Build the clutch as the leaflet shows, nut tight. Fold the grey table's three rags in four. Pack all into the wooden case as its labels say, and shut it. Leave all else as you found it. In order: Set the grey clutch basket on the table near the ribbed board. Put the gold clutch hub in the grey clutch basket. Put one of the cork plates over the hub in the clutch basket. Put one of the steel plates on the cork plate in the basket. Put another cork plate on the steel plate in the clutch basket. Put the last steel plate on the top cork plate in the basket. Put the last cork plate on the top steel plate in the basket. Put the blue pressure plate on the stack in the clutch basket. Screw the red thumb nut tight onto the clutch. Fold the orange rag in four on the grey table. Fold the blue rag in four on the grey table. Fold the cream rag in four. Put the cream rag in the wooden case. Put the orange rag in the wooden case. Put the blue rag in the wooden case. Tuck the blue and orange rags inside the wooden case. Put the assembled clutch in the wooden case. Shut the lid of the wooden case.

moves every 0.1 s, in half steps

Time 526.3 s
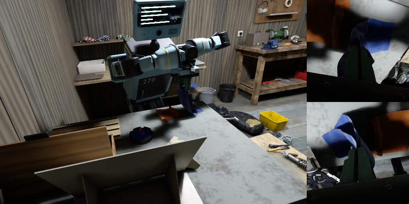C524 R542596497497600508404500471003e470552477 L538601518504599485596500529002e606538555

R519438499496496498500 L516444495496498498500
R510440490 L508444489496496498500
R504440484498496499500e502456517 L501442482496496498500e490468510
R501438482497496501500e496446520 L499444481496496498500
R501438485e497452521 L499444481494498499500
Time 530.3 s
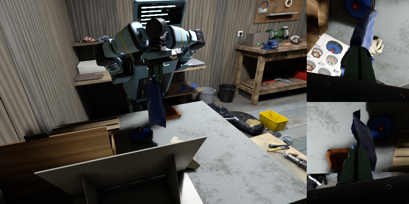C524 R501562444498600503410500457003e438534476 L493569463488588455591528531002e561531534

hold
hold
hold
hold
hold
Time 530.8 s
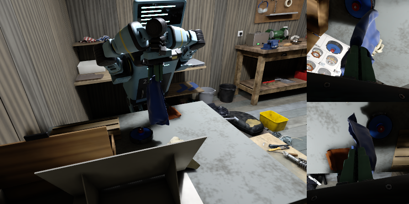C524 R501562444498600503410500457003e438534476 L493569463488588455591528531002e561531534

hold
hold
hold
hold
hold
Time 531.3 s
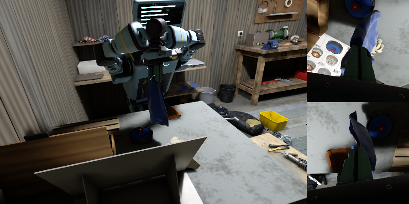C524 R501562444498600503410500457003e438534476 L493569463488588455591528531002e561531534

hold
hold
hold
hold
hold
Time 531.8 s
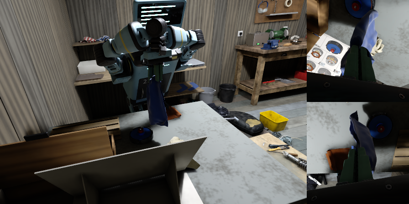C524 R501562444498600503410500457003e438534476 L493569463488588455591528531002e561531534

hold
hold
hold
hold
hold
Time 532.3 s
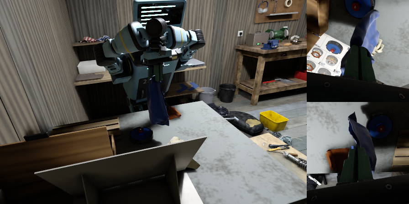C524 R501562444498600503410500457003e438534476 L493569463488588455591528531002e561531534

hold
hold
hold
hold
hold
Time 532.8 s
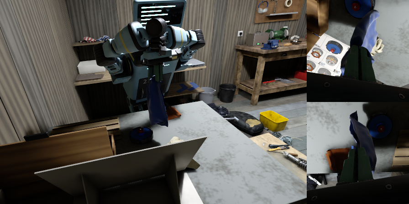C524 R501562444498600503410500457003e438534476 L493569463488588455591528531002e561531534

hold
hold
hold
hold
R504512502 L505514503
R510526503503500499500 L510526503
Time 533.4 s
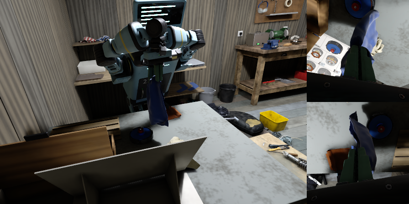C524 R501563444498600503410500457003e438535476 L493570464488588455591528531002e561532534

R512534502 L512532502
R512532502 L513532505
R520530509 L521532511
R529530514498500499500 L531528515501500498500e533502507
R536528517 L536530517504498497500e532500508
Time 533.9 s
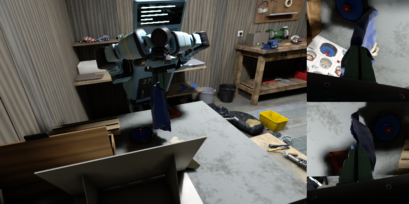C524 R505571446499600504410500457003e440538474 L498578465488588454591528530002e568534534

R536528517 L536528517504498497500
R534528516498500499500 L536530517502498496500
R535530515 L536530517503498495500
R534528516 L535528515
R534528516498500499500 L535528515502498496500
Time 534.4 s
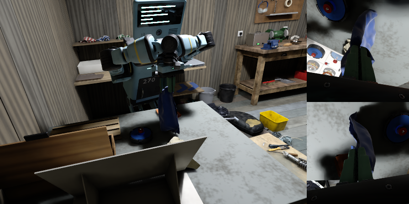C524 R516579451499600502410500457003e446541473 L508586470492590456591524533002e577535536

R536528517 L536530517502498496500
R537530516 L536530517503498495500
R535528515499500497500 L536528517
R535530515 L534528516502498496500
R534532516498500499500e523506504 L535530515503498495500
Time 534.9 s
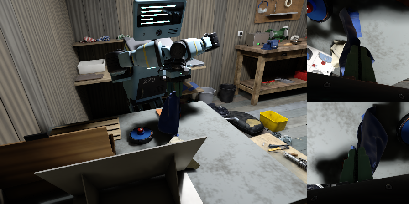C524 R526587455500600501410501457003e452544473 L518594474496590458592520535002e585537539

R536536517496500498500 L534534514503498495500
R534536516 L533534515502498496500
R534538516498500499500 L533534515502498496500e520506509
R535538515496500498500 L533534515503498495500e518502510
R537536516 L533534515503498495500
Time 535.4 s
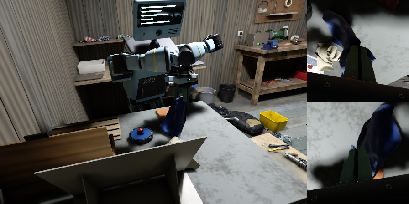C524 R535597459501600498410501457003e459547474 L527603478501591460592515537002e590539541

R534538516496500498500 L533532515503498495500
R535538515 L533534515503498495500
R535538515496500498500 L533534515502498496500
R537536516 L534534514502498496500
R536536517496498498500 L534534514503498495500
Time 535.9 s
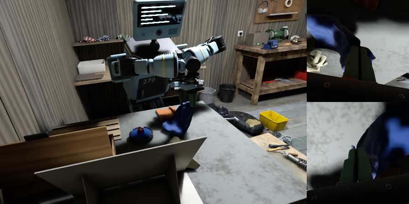C524 R545607463503600496410501457003e467552476 L536612482505592461592511539002e596543543

R534538516 L531532515503498495500
R533538515498500499500 L528530515502498496500
R531536515 L529530514502498496500
R531534515498500499500 L527528513502498496500
R531534515 L527526513502498496500
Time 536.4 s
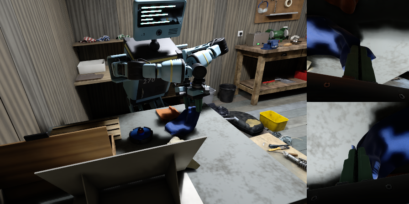C524 R554617467503600494410500457003e476558479 L544621486509593463591507540002e600546545

R531534515498500499500 L527528513502498496500
R532534513496500498500 L527528513502498496500
R532534513 L527528513502498496500e513504509
R531536515 L527528513
R531534515 L527526513502498496500
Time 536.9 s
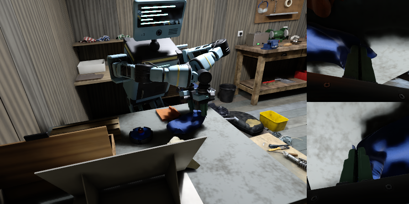C524 R562627471504600492410500457003e484563483 L551628489512593465591504542002e604549548

R531536515498500499500 L527528513502498496500
R531536515 L527528513502498496500
R527532513498500499500 L526526512502500496500
R518520510 L516516509
hold
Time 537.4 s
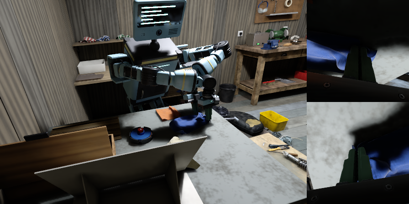C524 R569635475504600491410500457003e491569489 L558635493515593466591501542002e607552550

hold
L498500499
hold
hold
R503508499 L500506500
R503516499 L503510499
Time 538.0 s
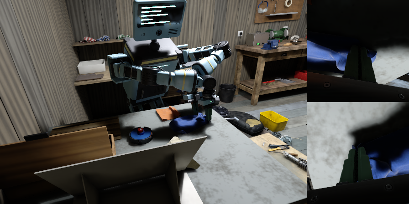C524 R569635474504600491410500457003e492569489 L557635493515593466591501542002e607552549

R502514501 L503508499
hold
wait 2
R500502500
hold
R501504498
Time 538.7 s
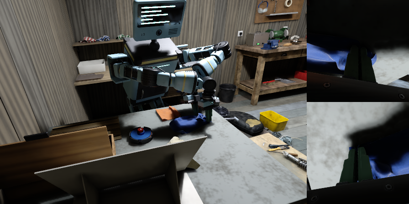C524 R570637475504600491410500457003e492570489 L558636492515593466591501542002e607553549

R501504498
R500504500
R500504500500500500505 L502504501500498500510
R504504502 L505504503500498500508
R507504504500500500510 L507502504501500498509
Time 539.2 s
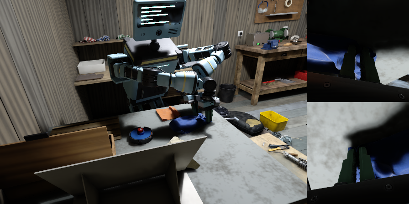C524 R570638475504600491410500457014e492571489 L558636493515593466590501543010e608553550

R509502505 L509502505
R510502503500500500507 L511502506500500500519
R510502503 L511502506
R509502505500500500508 L511502504500500500529
R511502506 L510502503
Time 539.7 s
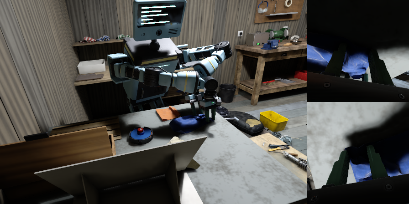C524 R572638476504600491410500457032e495571492 L561636494516593466590501543039e610553552

R510502503500500500508 L509502505500500500511
R510504503 L511502506
R510504503 L510502503
R507502504 L508502502
hold
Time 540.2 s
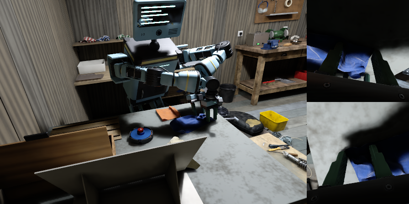C524 R574638477504600491410500457040e497572494 L563636495515593466590501543050e611553553

hold
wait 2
R500474500 L500474500
R496446498501500498526 L496446498501500498516
R480434487 L479436493500502500500
R462442474501500498500 L461444488501502503500
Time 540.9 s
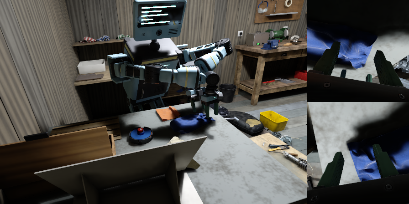C524 R573629476505600491410500457058e494567491 L561627495515593466591501543066e611548555

R452444467503500499500 L452446483e473468483
R452446467503500499500 L452448483501500503500e472464485
R453446470503500499500 L453448486500502504500
R453444470503500499500 L453448486500502504500
R453446470503500499500 L453448486501502503500
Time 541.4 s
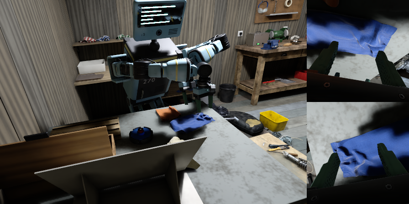C524 R561616468506600493410502457066e480558482 L550614491512593466591503542066e603540550

R451448469503500499500 L453450486501502503500
R451444469503500499500 L452448483500500504500
R456450472503500499500 L456452485500500504500
R474470481 L473470492
R490490492
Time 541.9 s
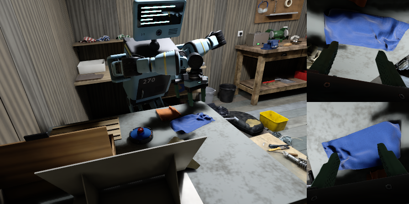C524 R549601460507600495410505457066e469552477 L537601487509594466591506541066e596535547

R502500501
hold
hold
hold
R503524499497498501474 L503524499501500498474
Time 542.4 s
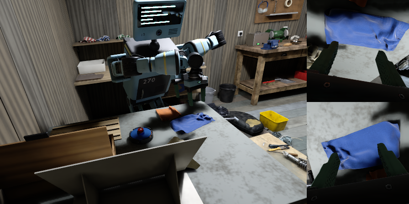C524 R549601460507600495410504457066e470551477 L537601487509594466591506541066e596535547

R504550500496496500500 L505550498e495514488
R505562498496496500500e499536493 L505562498504498497500e495522484
R504558497494496499500 L505558498e493526483
R504558500494496499500 L503558499502498496500
R505558498494496499500 L504558500
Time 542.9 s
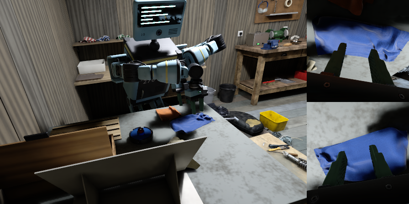C524 R550616460507599491411502454040e470559476 L538615487512594468591503542040e594541543

R505558498494498499500 L505558498501498498500
R505560498494498499500 L505558498502496496500
R505558498494496499500 L505558498
R504554500496496500500 L505554498499498497500
R503534499 L503534499
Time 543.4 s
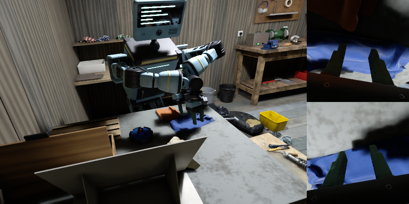C524 R551631460508599486413500451040e471567475 L540631486515594469590500544040e593550539

L500512500501500498500
R500498500498500499500
R500498500 L499498502500500500500
hold
R500502500 L501500498
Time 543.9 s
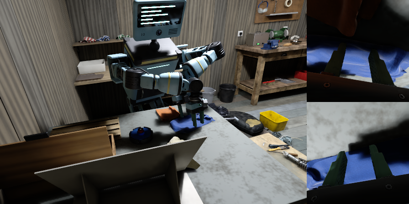C524 R551633460508598485413500451040e471567475 L540632486515594470590500544040e593551538

R500508500 L501506498
R500514500 L501512498
R500518500 L502516496
R500518500 L500516496
hold
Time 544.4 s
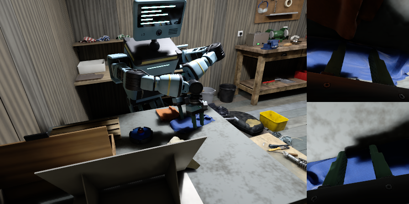C524 R551636460508598485413500451040e471569475 L540635485515594470590500544040e592553537

R500504500
R500500500
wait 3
R500502500 L500502500
hold
R500504500 L500504500
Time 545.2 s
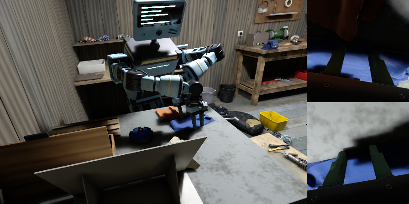C524 R551637460508598485413500451040e471570476 L540636485515594470590500544040e592553537

R501504498
R501504498 L501502498
R500504500
R498504504
R493504508
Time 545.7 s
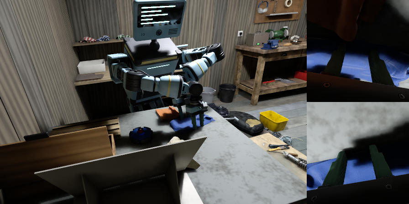C524 R551638460509598485413500451040e471570476 L540636485515594470590500544040e592553537

R492506510 L500504500
R492506510
R493506512
R493506512 L501502498
R493506512
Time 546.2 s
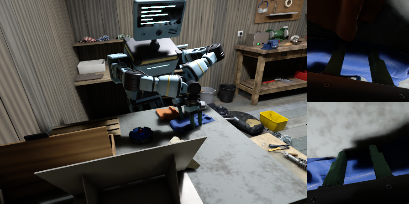C524 R550638462509598484413500451040e470570475 L540636485515594470590500544040e592553537

R492506510
R495506509
hold
R499506502
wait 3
L501504498
hold
R500508500502500501492 L500504500500500500492
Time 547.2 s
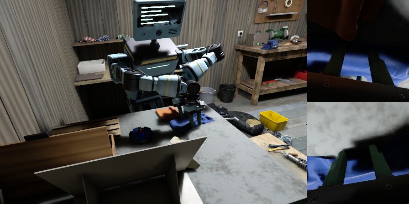C524 R549638464509598484413500451040e469569474 L540636485515594470590500544040e592553537

L501506498
hold
hold
R499508502500500500494 L502504501500500500494
hold
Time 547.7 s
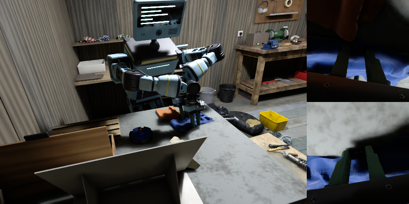C524 R549638464509598485413500451026e469569474 L540636485515594469590500544026e592553537

R498508499500500500493 L501506498500500500493
hold
hold
R500506500
R500508500502500501493 L500506500502500501493
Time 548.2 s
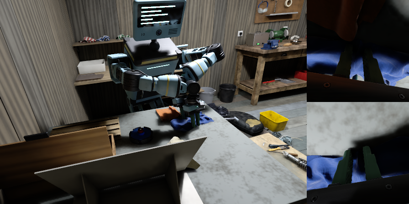C524 R549638464509598484413500451013e469569474 L540636485515594469590500544013e592553537

hold
hold
hold
R498506499500500500495 L503506499500500500495
hold
R500508500500500500495 L502506501501500498495
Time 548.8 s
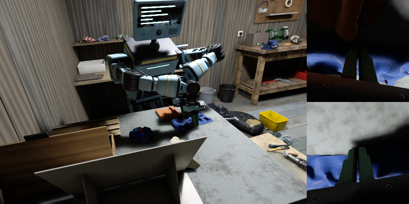C524 R549638464509598485413500451006e468569474 L540636485515594469590500544006e593553537

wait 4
L500508500
hold
R500506500 L500506500
hold
hold
R504484497502502501500 L499486502
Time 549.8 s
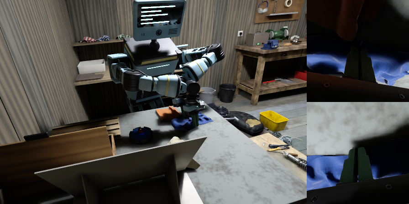C524 R549637464509598485413500451003e468569474 L540636485516594470590499544002e592553537

R507462492502506501500 L499466502499500502500
R508446490500508500500 L499450502
R508444493499506502500 L501450503
R507444495501504503500 L501448503502500501500
R505446496 L501448503
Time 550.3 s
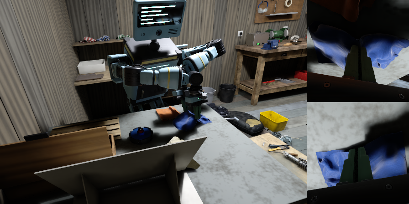C524 R551625462507599485411499455003e471563475 L540624485515594469590500544002e594547540

R504446497502502501500 L502446505504500502500
R503446499502502501500 L502446505504502502500
R504444497502502501500 L502444505e505470516
R504444497 L502446505504502502500e500466516
R504444497502502501500 L500446504e500472513
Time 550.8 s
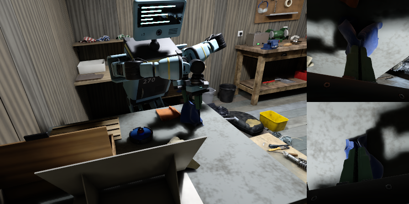C524 R551610462506599487410500456003e472556477 L541609486513595471590501543002e595539544

R504450500 L501450510504502500500e503476515
R515468515501502498500 L513468526505502498500
R524488531503504495500 L525488541505504496500
R531498540503506495500 L532500549505504496500
R532502542503506495500 L534502550506504497500
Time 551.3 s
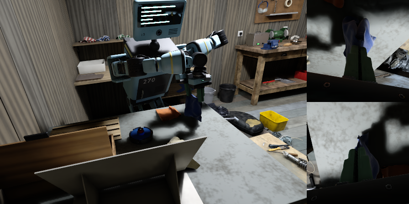C524 R556603468507599491409502458003e475553480 L546602493515595473591498541002e600535551

R532502542503506495500 L534502550506504497500
R532502542503506495500 L533502552507504495500
R532502542503506495500 L533502552507506495500
R530500541503504495500 L534502550505506496500e529494539
R530500541504504493500 L534500550505504496500e528492540
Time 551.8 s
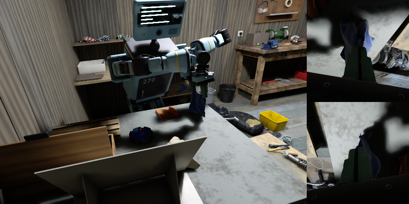C524 R565603482511599494408508463003e481553483 L556602507517596476593492536002e609535560

R531502544504506493500 L533500552507504495500e526496539
R531502544503506495500 L533502552507504495500e526500539
R531502544505506496500 L534502550507504495500
R532500542505506496500 L536502551507504495500
R530502541503504495500 L534502550506504497500e532518542
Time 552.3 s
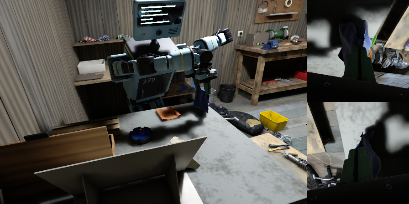C524 R572603493515599498406513467003e487554487 L564602519521596480594487533002e616535571

R531500544503504495500 L534500550505504496500e533526543
R528502540503506495500 L532502549506504494500e530522541
R519502524502504496500 L521502532
hold
hold
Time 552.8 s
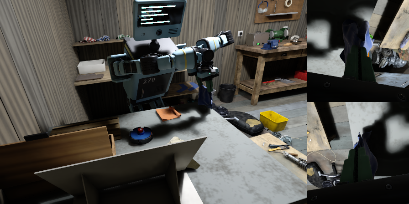C524 R577603501518598499406517470003e492554491 L571602527523596482594483530002e622539579

R500502496
hold
hold
hold
hold
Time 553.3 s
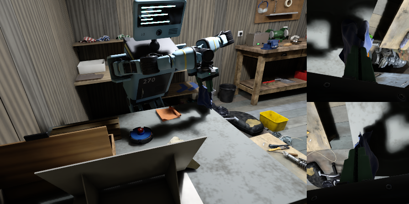C524 R577603501518598500406517470003e492554491 L571602527523596482594483530002e622539579

hold
hold
hold
hold
hold
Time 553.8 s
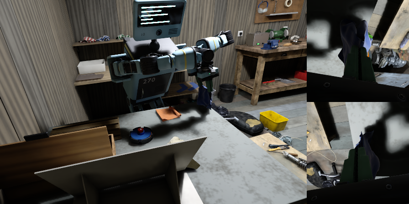C524 R577603501518598500406517470003e492554491 L571602527523596482594483530002e622539579

hold
hold
hold
hold
hold
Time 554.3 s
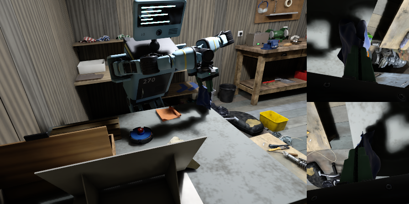C524 R577603501518598500406517470003e492554491 L571602527523596482594483530002e622539579

hold
Re498516495
Re501528494
R509504500500502496500 L510504508502502496500
R523508508501504489500 L525508513504504493500
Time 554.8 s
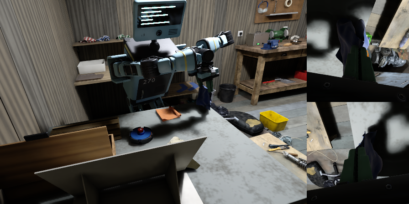C524 R578603502520598500406519470003e492558490 L572603528525595482594481529002e622539579

R534510512502506488500 L533512518506504489500
R536514513502506488500 L537514520505502487500
R536514513500506487500 L538512518505502487500
R534512512501504485500e511528506 L538512518505504487500e508504518
R532518513503504486500e509534505 L533520518504504489500e506504515
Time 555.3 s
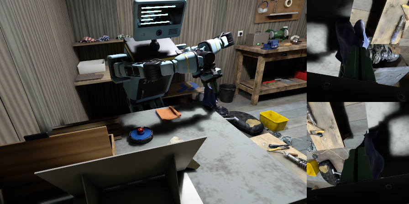C524 R588606506531595502408530475003e495562493 L582606533534593484592470525002e624542584

R526530510502502488500 L528530515504502489500
R523540508501500489500 L523538512505500491500
R522540505501500489500 L521540511505500491500
R510536503502502492500 L507536508504498493500
R489530496 L487530502
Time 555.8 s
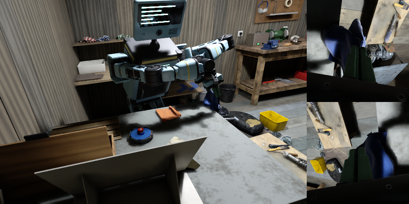C524 R592615508538593503410537476003e496570493 L586614535541590487590463524002e626545583

R472526489 L472526496501500498500
R466524486 L467524493
R466522488 L465522492
R464516487499500497500e463522471 L464516492501500498500
R463512484e459526471 L462512491
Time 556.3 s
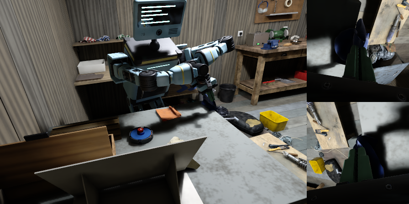C524 R584620506539592503411538476003e488574486 L578620533542590487589462524002e621547571

R461510483502500496500e461518472 L460512490502500496500
R463512484 L462512491
R463512484499502497500 L462510491502500496500
R463512484499502497500 L462510491e465500451
R461510483500500496500 L462512491502500496500e461498451
